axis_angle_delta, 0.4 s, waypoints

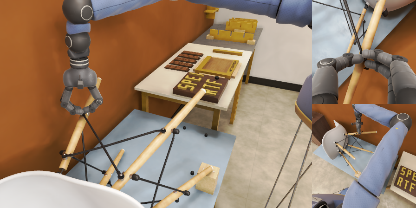R 911 -242 399, 9 7 -99, 98 15 10, 0, tips 0 -12 159, 15 4 157, -15 13 162. Base. Camera 686 528 889, -5 -86 -51, -100 6 0

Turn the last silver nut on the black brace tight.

position: 0.0 0.1 -0.1; rotation: 0.02 0.02 -1.00 2.5; gripper: 0.7; thumb: 0.0 -0.3 0.0; index: 0.0 0.8 0.1; middle: 0.0 0.4 0.0
base: 0.0 0.0 0.0
